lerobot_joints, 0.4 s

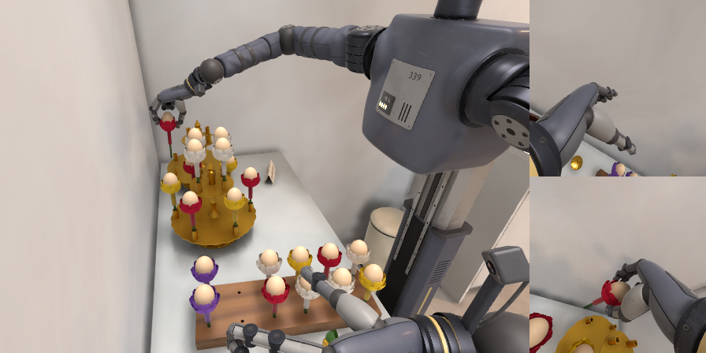R joints 81 74 -94 100 36 -45 62, 606 -452 317, 24 -14 -96, 95 -18 26, 46, tips 15 15 124, 24 76 125, 6 76 125, -10 41 59, -22 40 54. L joints -40 62 24 124 52 -1 90, 479 322 407, 54 -83 -16, -84 -53 -10, 96, tips 15 12 123, 21 -106 124, 4 -106 125, -13 -107 122, -28 -104 102. Torso joints 824. Base. Camera 554 507 691, -24 -81 -53, -96 26 3
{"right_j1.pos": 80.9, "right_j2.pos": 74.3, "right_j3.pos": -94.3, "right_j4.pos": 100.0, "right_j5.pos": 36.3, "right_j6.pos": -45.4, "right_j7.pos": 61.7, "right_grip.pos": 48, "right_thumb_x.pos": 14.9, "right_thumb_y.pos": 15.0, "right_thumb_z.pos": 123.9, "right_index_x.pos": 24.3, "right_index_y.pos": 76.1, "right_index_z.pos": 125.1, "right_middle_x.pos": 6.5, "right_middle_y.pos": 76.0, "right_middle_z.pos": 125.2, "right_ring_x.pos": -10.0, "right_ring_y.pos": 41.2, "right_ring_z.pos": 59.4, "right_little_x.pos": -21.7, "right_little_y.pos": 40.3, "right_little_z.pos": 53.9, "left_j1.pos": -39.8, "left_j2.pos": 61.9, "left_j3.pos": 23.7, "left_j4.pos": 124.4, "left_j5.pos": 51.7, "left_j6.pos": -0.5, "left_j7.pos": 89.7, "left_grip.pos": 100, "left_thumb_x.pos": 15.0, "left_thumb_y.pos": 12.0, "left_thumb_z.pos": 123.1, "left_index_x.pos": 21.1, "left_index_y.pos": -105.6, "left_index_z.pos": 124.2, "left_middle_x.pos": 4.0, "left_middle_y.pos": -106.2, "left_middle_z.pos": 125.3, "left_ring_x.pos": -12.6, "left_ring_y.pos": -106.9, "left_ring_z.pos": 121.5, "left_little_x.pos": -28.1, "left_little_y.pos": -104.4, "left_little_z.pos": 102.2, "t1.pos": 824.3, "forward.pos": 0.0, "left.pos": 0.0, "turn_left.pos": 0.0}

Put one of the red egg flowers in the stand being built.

{"right_j1.pos": 75.5, "right_j2.pos": 72.8, "right_j3.pos": -96.3, "right_j4.pos": 88.8, "right_j5.pos": 31.6, "right_j6.pos": -38.3, "right_j7.pos": 68.1, "right_grip.pos": 33, "right_thumb_x.pos": 15.1, "right_thumb_y.pos": 20.2, "right_thumb_z.pos": 123.6, "right_index_x.pos": 24.1, "right_index_y.pos": 73.7, "right_index_z.pos": 124.8, "right_middle_x.pos": 6.3, "right_middle_y.pos": 72.9, "right_middle_z.pos": 124.6, "right_ring_x.pos": -10.1, "right_ring_y.pos": 41.4, "right_ring_z.pos": 59.3, "right_little_x.pos": -21.2, "right_little_y.pos": 40.3, "right_little_z.pos": 54.2, "left_j1.pos": -39.9, "left_j2.pos": 61.9, "left_j3.pos": 23.8, "left_j4.pos": 124.3, "left_j5.pos": 51.7, "left_j6.pos": -0.4, "left_j7.pos": 89.7, "left_grip.pos": 100, "left_thumb_x.pos": 15.0, "left_thumb_y.pos": 12.0, "left_thumb_z.pos": 123.1, "left_index_x.pos": 21.1, "left_index_y.pos": -105.6, "left_index_z.pos": 124.2, "left_middle_x.pos": 4.0, "left_middle_y.pos": -106.2, "left_middle_z.pos": 125.3, "left_ring_x.pos": -12.6, "left_ring_y.pos": -106.9, "left_ring_z.pos": 121.5, "left_little_x.pos": -28.1, "left_little_y.pos": -104.4, "left_little_z.pos": 102.2, "t1.pos": 824.2, "forward.pos": -0.1, "left.pos": 0.0, "turn_left.pos": 0.0}
